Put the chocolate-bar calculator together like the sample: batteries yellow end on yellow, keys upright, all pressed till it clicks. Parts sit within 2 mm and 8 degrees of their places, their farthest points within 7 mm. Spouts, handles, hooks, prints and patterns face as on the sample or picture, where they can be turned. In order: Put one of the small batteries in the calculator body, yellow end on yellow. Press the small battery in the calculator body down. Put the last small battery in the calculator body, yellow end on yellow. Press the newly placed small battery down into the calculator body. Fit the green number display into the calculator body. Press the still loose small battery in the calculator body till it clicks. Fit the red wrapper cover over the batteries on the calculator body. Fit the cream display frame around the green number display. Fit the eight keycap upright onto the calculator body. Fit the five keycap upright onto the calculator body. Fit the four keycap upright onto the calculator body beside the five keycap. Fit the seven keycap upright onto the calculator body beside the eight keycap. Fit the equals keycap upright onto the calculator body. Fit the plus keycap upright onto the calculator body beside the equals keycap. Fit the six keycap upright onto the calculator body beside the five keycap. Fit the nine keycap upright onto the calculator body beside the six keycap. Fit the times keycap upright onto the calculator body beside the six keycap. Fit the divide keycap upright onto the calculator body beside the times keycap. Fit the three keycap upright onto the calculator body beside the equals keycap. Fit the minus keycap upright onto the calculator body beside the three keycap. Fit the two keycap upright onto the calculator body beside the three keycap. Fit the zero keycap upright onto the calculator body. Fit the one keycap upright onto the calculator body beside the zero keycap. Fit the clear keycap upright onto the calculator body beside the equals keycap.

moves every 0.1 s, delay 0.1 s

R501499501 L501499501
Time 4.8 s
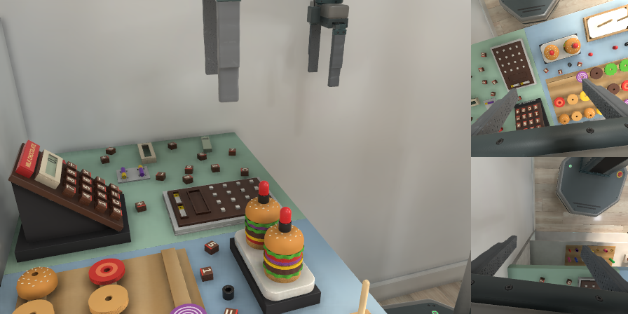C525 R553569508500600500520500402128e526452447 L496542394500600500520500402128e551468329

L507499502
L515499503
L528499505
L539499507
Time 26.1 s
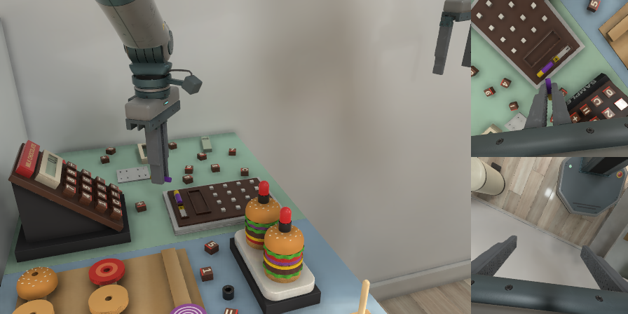C525 R642569530500600500420500440128e575451529 L464602434500600500465499406009e470481368

L527503471500556499500
L524506474500551500500
L519509480500544500500
L513509486500532500500
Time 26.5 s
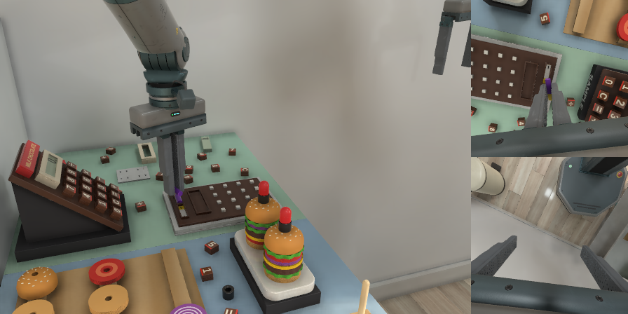C525 R642569531500600500420500440128e575451529 L472603425500600500418500442009e471478362

L508506493500519500500
L504503496
hold
hold
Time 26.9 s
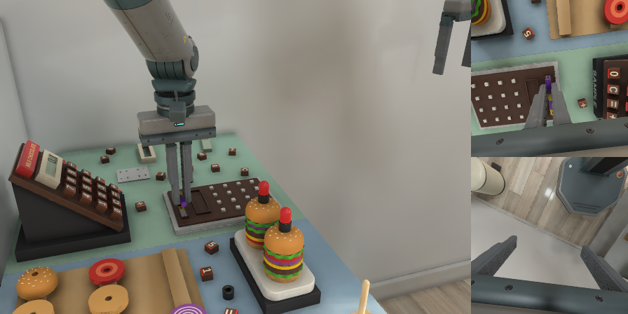C525 R642569531500600500420500440128e575451529 L475606422500600500406500467009e471479361

hold
L501502500503500501500
L501504501505501502500
L501506501507501502500
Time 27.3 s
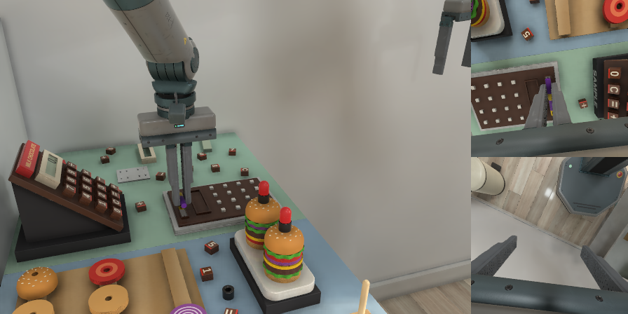C525 R642569531500600500420500440128e575451529 L475606422500600501405500468009e472479361

L501506502508501503500
L501506501506500502500
L502506501
L502504499
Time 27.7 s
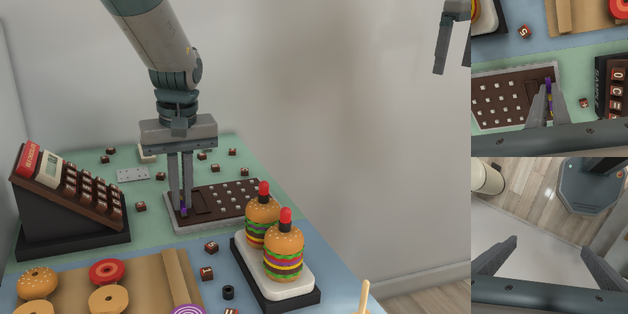C525 R642569530500600500420500440128e575451529 L475609422497600508405500469009e473479359

L502502498501500500500
L503500497
L502499497500500500500
L502499498496500499500
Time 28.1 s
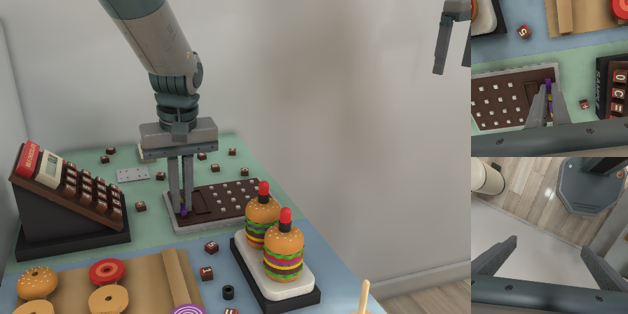C525 R642569531500600500420500440128e575451529 L475610422497600509405500468009e473479359

L502500499492500498500
L502500501492500498500
L502500501493500498500
L501500501
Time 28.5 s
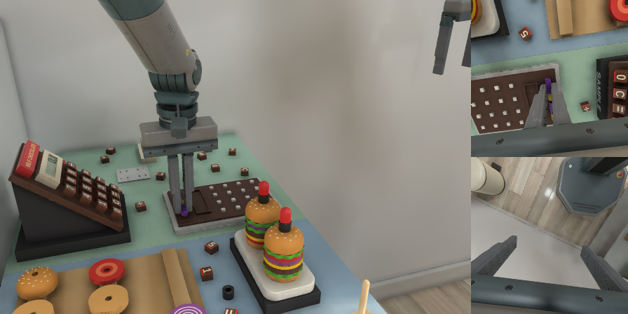C525 R642569530500600500420500440128e575451529 L476610421499600502405500468009e472480361

L501501500
hold
hold
hold
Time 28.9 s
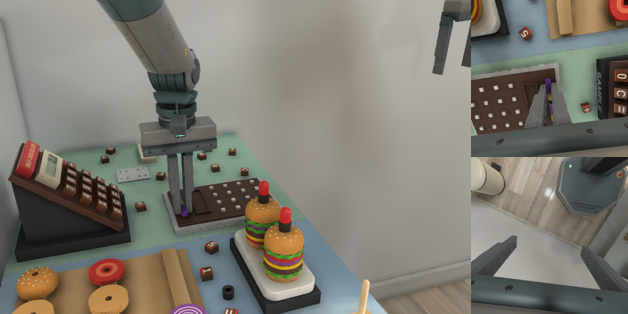C525 R642569530500600500420500440128e575451529 L476611421500600500405500468009e472481363

L501499500
hold
hold
L501499500500500500510
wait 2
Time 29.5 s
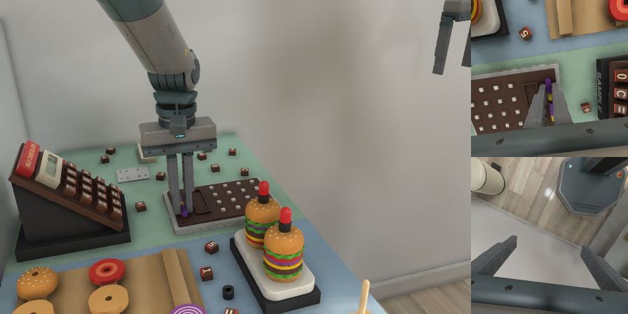C525 R642569531500600500420500440128e575451529 L476611421500600500405500468019e471481363

hold
L501496500
L501490500
L505488502
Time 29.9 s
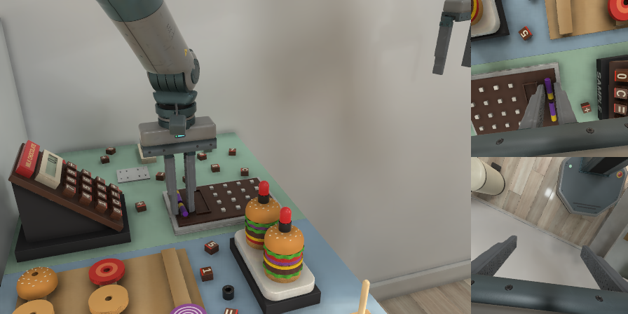C525 R642569531500600500420500440128e575451529 L475610422500600500405500468019e471481363

L511490505
L514496507
L511502505
L507505500
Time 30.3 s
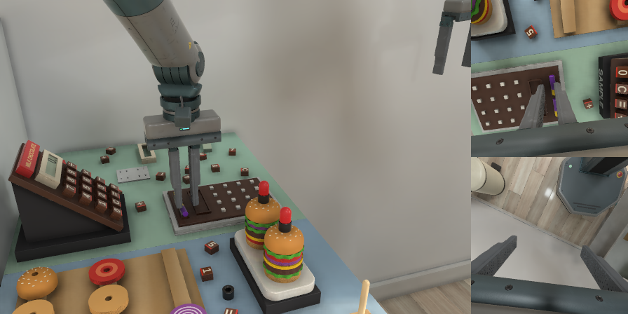C525 R642569530500600500420500440128e575451529 L478608423500600500405500468019e471480363

L505504495
L504504492
L504507492
hold
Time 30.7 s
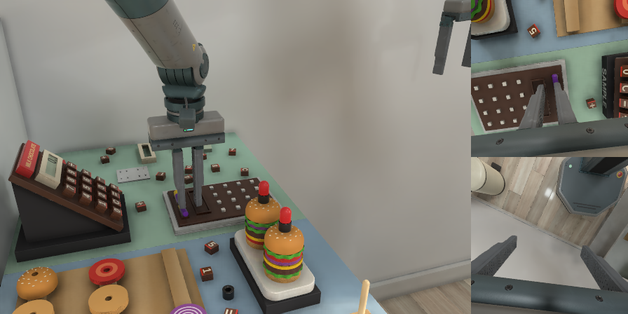C525 R642569531500600500420500441128e575451529 L479609423499600500405499469019e472481363

L503505495
L503503495
hold
hold
